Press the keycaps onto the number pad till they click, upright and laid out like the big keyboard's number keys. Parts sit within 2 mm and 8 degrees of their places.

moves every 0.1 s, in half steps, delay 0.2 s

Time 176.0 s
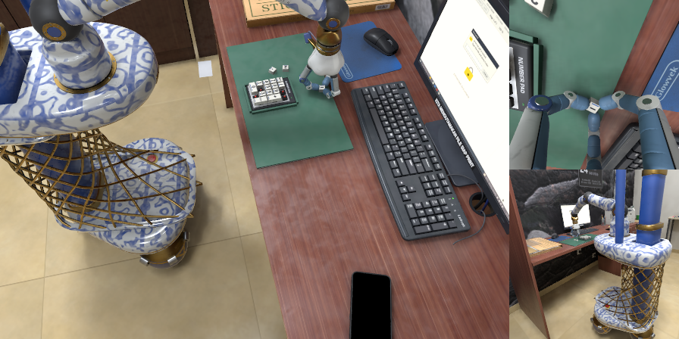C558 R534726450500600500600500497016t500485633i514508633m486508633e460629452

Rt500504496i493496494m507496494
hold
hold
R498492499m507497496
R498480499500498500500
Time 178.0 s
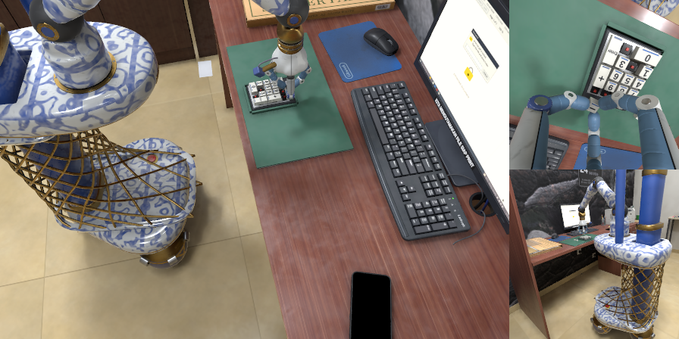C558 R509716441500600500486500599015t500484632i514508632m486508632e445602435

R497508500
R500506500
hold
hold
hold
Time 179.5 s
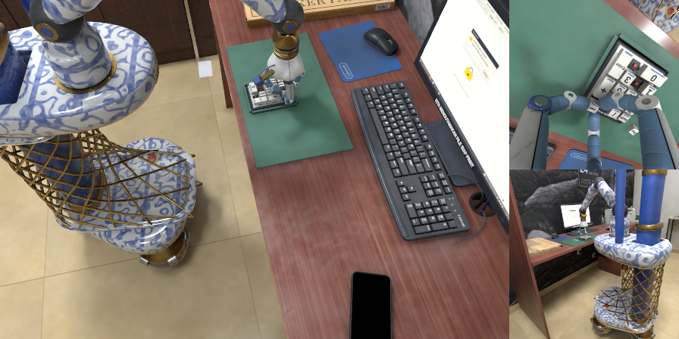C558 R508719440500600500479500598015t500484632i514508632m486508632e446604434

R500500500
Ri492497495m506496496
hold
hold
Rt500502499i496499498m503498498
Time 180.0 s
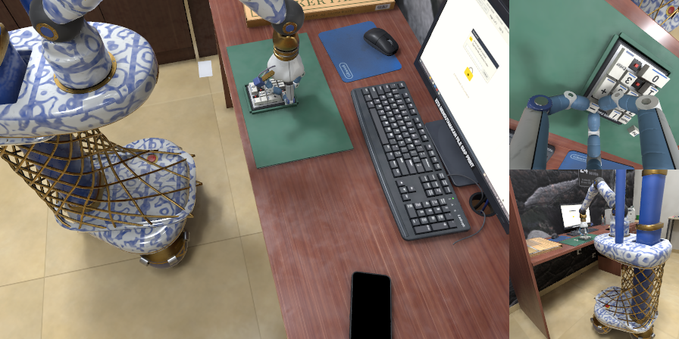C558 R508720440500600500479500598015t500484632i513508632m486508632e446604434

Rt500500499i500499500m501500500
Rt500499500i501500500m499501500
Rt500498500i502501500
Rt500498500i502501500m498501500
Rt500498500i502501500
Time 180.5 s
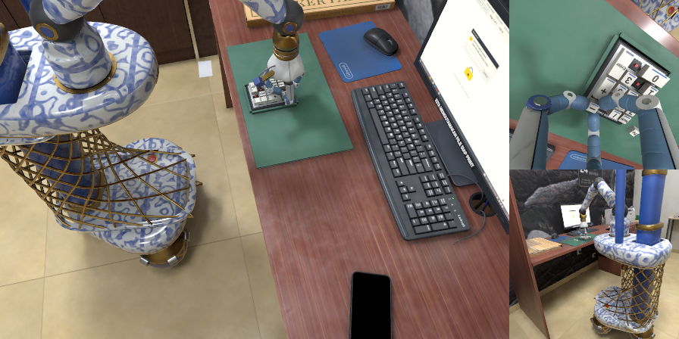C558 R508719440500600500479500598018t500483632i515508632m485508633e446604434

Rm499501500
Ri501501500
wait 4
R500496500t500505501i496498500m504498500
R500492500
Ri496498500m504498500
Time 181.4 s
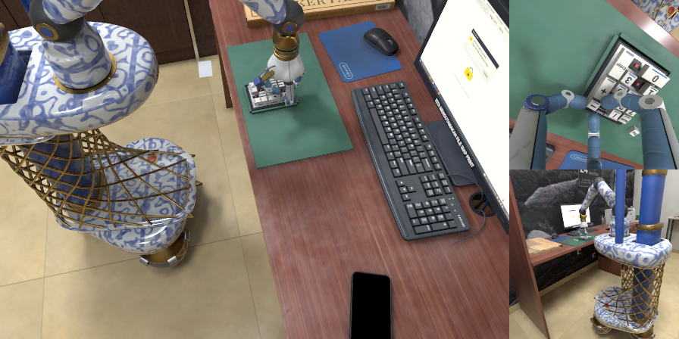C558 R508719440500600500479500598020t500482632i516509633m484509633e446604434

Rt500504500i496497500m505498500
Rt500504500i496497500m504498500
Rt500504500i496497500m504497500
R500504500t500505500i495498500m504497500
R500508500t500505500i495498500m504497500
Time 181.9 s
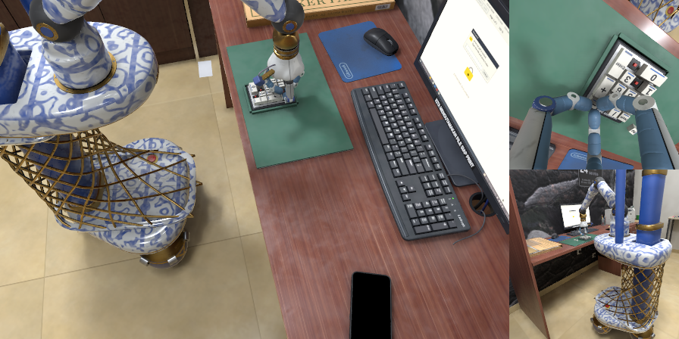C558 R508719440500600500479500598006t500489633i510505633m490506633e446603434

R500512500t500505500i495498500m505498500
R498516499t500503498i495497497m505497497
R498524499t500511492i486492488m514492488
R500530500t500517486i478487478m522487478
R500532500t500518485i477486476m524486476
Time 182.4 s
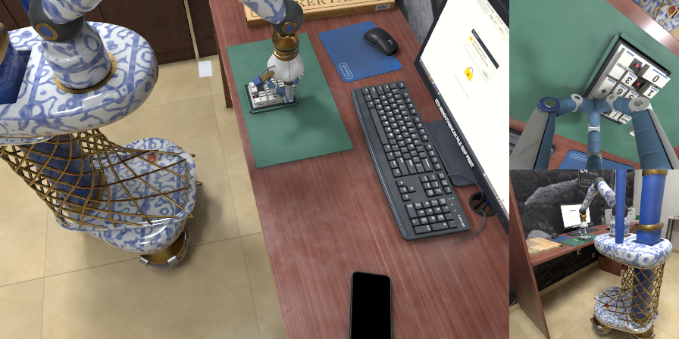C558 R508720440501600500479500598000t500493632i506504632m493504632e446604434

R497534500t500517487i478487479m522487479
hold
hold
R497512500t500516488i479487480m522487480
R499492502499502504500t500512492i484490486m517490486
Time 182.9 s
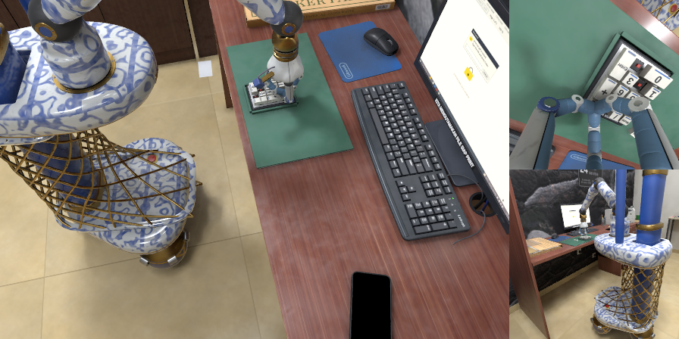C558 R508720440501600500479500598000t500494630i506504630m494503630e447604433

R499480514499512502500t500498499i498499497m502499497
R502474531500524500500t500489502i509505501m492505501
R503482561500546500500t500488502i510506502m490506502
R505496588500566500500m492505502
R507506599498574499500t500497500
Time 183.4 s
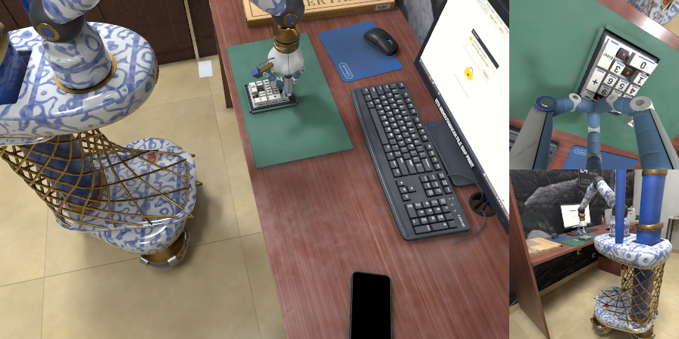C558 R508716447500600500498500600010t500486632i511506631m489506631e446602439

R507514596500572500500e508516580
R504516572500556500500
R502514546500534500500
R500510520500516500500
hold
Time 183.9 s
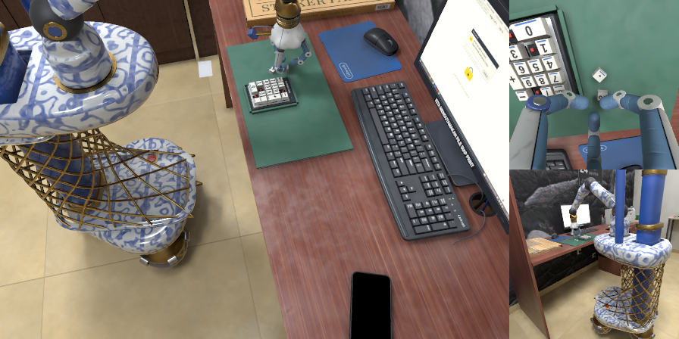C558 R509719468499600500550501587019t500482632i515509633m485509633e447606456

hold
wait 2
R499508502
R496516505501502498500
R496520505
R496522502
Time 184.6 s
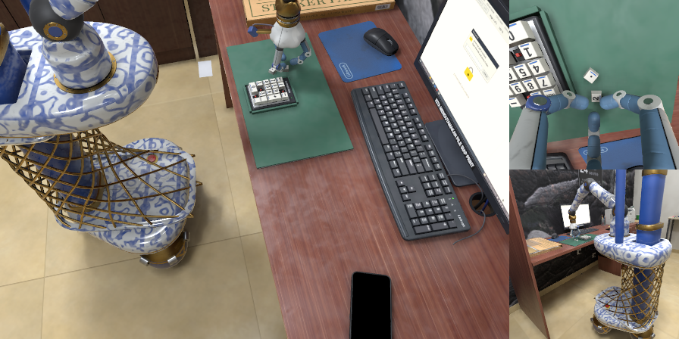C558 R509721469500600500552500585019t500482632i515509633m485509633e448607457

R497518500
R500512500
hold
hold
Rt500503500i497498500m503499500
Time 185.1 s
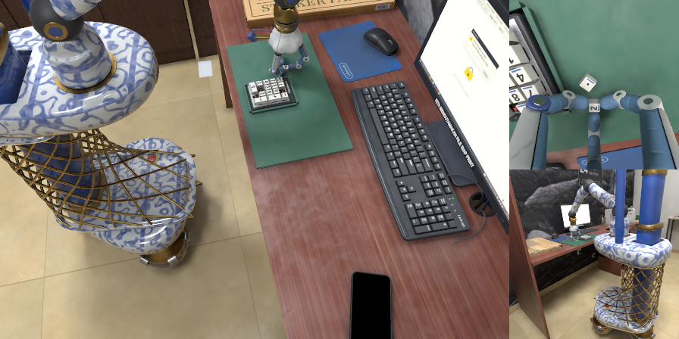C558 R509725470500600500553500585019t500482632i515509633m485509633e449609457

Rt500502499i498498498m502499498
Rt500503499i496498498m504498498
hold
Rt500503499m503498499
R500500503i497498498
R500500507t500502499
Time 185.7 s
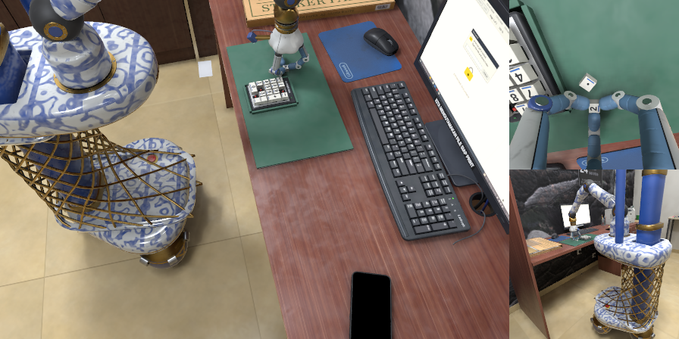C558 R509725470500600500553500585015t500484632i514508632m487508632e449609457

R502500514i498498499m502499499
R503500517
R502500514
R501500508t500501499i498499499m501499499
Rt500501500i499500500
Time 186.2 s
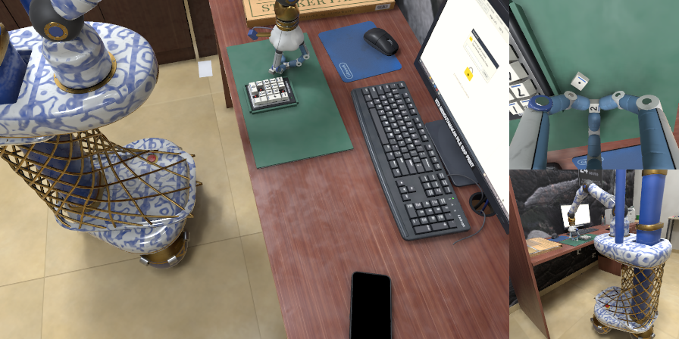C558 R509725473500600500553500585015t500485632i514508633m487508632e449609459

Rt500499500i501500500m499500500
Rt500498500i501501500m499501500
Ri502501500m498501500
hold
R500500500t500499500i501500500
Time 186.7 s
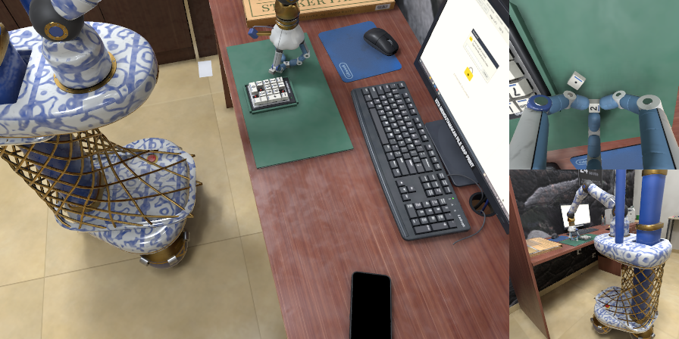C558 R509725474500600500553500585018t500483632i515509633m486509632e450610459

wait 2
R500492500
R500482500500502500500t500499500m499501500
R500474500500514500500
R500472500500532500500
R502480501500564500500
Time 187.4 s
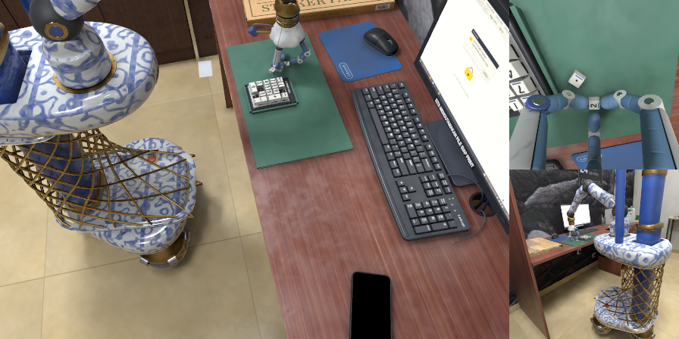C558 R510722474500600500556500583021t500481632i516509633m484510632e448608459

R503492500500590500500
R503498500500602500500
R503500500500600500500
R503500500498576499500
R503500500498548499500
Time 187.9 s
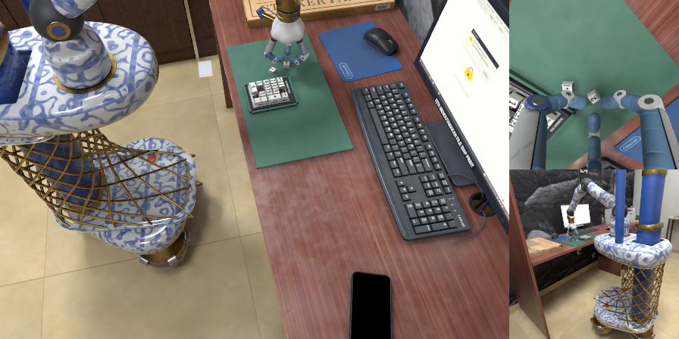C558 R510720474500600501598500520021t500481632i516509633m484510632e446607465

R500500500500524500500
hold
hold
hold
hold
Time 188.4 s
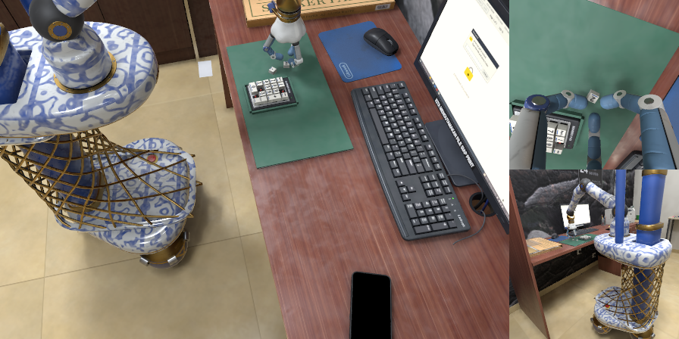C558 R510720474500600500600500497021t500481632i516509633m484510632e446608467

R500508500
R498516499500498500500
R498522499
R500524500
R500520500
R500512500
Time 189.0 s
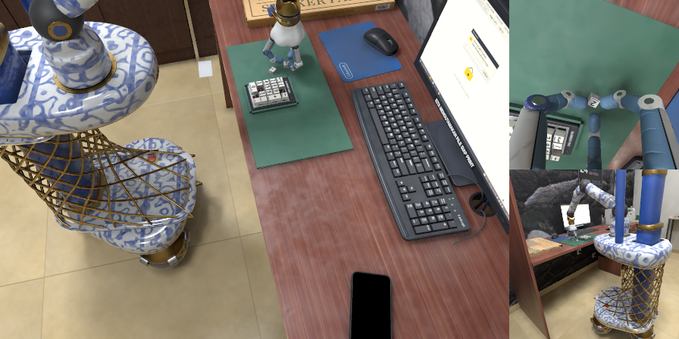C558 R510724474500600500600500498021t500481632i516509633m484510632e447610468

hold
hold
R500500500t500503500i497498499m502498500
Rt500505500i495497499m504497500
Ri495497500
Rt500499500i499500500m501500500
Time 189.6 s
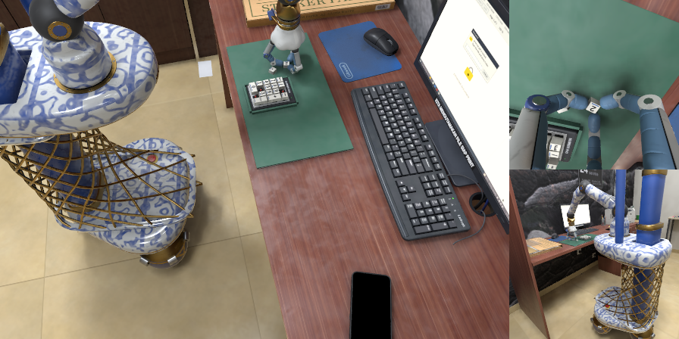C558 R510726474500600500600500498017t500484632i514508632m485509633e448611468

Rt500501498i497499497m503499497
Rt500503497i495497495m506497495
Rt500505497i493496495m507496495
hold
hold
R500492500
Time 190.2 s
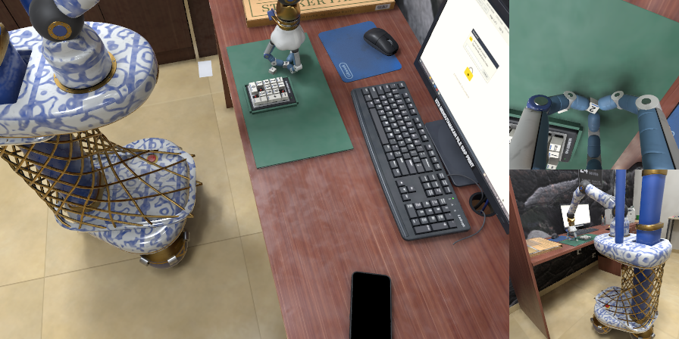C558 R510726474500600500600500498016t500484632i514507632m486508632e448611468

R500480497500498500500
R496462492500488500500
R491452486499474502500
R483458475499452502500
R476474465500432500500
